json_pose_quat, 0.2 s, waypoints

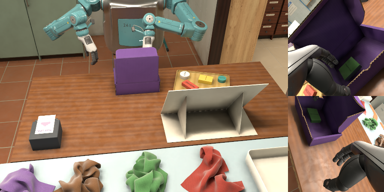R 470 -243 986, -22 -14 -97, 80 54 -26, 50, tips 15 14 124, 22 79 125, 4 79 125. L 470 57 953, 2 0 -100, -100 3 -2, 66, tips 15 -6 125, 21 -87 125, 4 -87 125. Base. Camera 1879 -30 1866, -77 4 -63, 5 100 0
{"right": {"position": [0.470, -0.243, 0.986], "rotation": [0.063, -0.467, -0.875, 0.114], "gripper": 0.050, "thumb": [0.015, 0.014, 0.124], "index": [0.022, 0.079, 0.125], "middle": [0.004, 0.079, 0.125]}, "left": {"position": [0.470, 0.057, 0.953], "rotation": [0.007, -0.697, 0.717, -0.008], "gripper": 0.066, "thumb": [0.015, -0.006, 0.125], "index": [0.021, -0.087, 0.125], "middle": [0.004, -0.087, 0.125]}, "base": [0.000, 0.000, 0.000]}

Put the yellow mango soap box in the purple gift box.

{"left": {"position": [0.447, 0.099, 0.954], "rotation": [0.006, -0.684, 0.730, -0.007], "thumb": [0.015, -0.006, 0.124], "middle": [0.004, -0.088, 0.125]}}
